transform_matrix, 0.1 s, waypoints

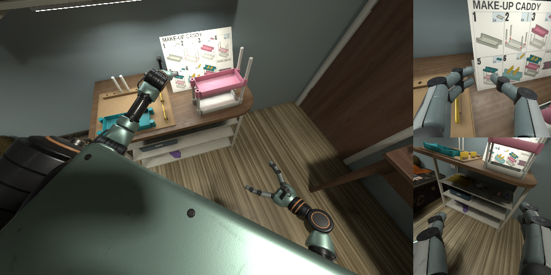R 386 -99 36, 46 82 -35, 89 -40 23, 126, tips 0 -75 146, 12 74 147, -12 74 147. L 654 511 183, 79 40 -47, 46 -89 1, 29, tips 0 24 146, 12 -22 146, -12 -22 147. Base. Camera 114 30 677, 47 22 -86, 43 -90 0
right matrix: -0.050 0.889 0.456 0.386 0.414 -0.397 0.819 -0.099 0.909 0.230 -0.348 0.036; gripper: 0.126; thumb: 0.000 -0.075 0.146; index: 0.012 0.074 0.147; middle: -0.012 0.074 0.147
left matrix: 0.413 0.459 0.787 0.654 0.225 -0.889 0.400 0.511 0.883 0.011 -0.470 0.183; gripper: 0.029; thumb: 0.000 0.024 0.146; index: 0.012 -0.022 0.146; middle: -0.012 -0.022 0.147
base: 0.000 0.000 0.000

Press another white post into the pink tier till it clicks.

right matrix: -0.051 0.889 0.456 0.386 0.414 -0.397 0.819 -0.099 0.909 0.230 -0.348 0.036
left matrix: 0.393 0.541 0.744 0.642 0.254 -0.841 0.478 0.541 0.884 0.001 -0.468 0.173; thumb: 0.000 0.023 0.145; index: 0.012 -0.023 0.146
